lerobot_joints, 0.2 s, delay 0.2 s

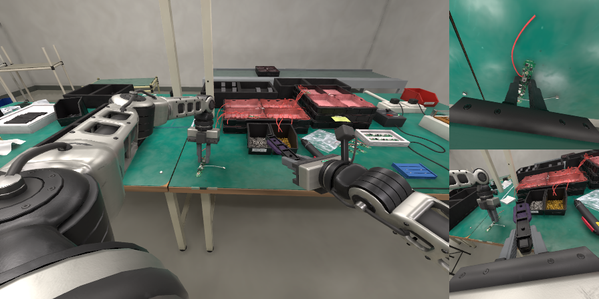R joints 71 4 -81 84 -133 29 25, 493 229 901, 38 85 -36, 91 -41 0, 27. L joints 82 61 -99 45 103 -90 21, 431 539 764, -20 -15 -97, 61 -79 0, 20. Torso joints 300. Camera 100 65 1192, 57 61 -56, 73 -68 0
{"right_j1.pos": 70.7, "right_j2.pos": 4.2, "right_j3.pos": -80.9, "right_j4.pos": 84.0, "right_j5.pos": -132.6, "right_j6.pos": 28.8, "right_j7.pos": 24.5, "right_grip.pos": 25, "left_j1.pos": 82.4, "left_j2.pos": 61.1, "left_j3.pos": -98.6, "left_j4.pos": 45.4, "left_j5.pos": 103.4, "left_j6.pos": -90.3, "left_j7.pos": 20.7, "left_grip.pos": 18, "t1.pos": 300.1}

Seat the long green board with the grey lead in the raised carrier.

{"right_j1.pos": 70.2, "right_j2.pos": 3.0, "right_j3.pos": -82.7, "right_j4.pos": 83.0, "right_j5.pos": -130.6, "right_j6.pos": 26.5, "right_j7.pos": 22.1, "right_grip.pos": 0, "left_j1.pos": 88.3, "left_j2.pos": 62.6, "left_j3.pos": -96.8, "left_j4.pos": 48.2, "left_j5.pos": 100.9, "left_j6.pos": -96.7, "left_j7.pos": 24.5, "left_grip.pos": 0, "t1.pos": 300.1}
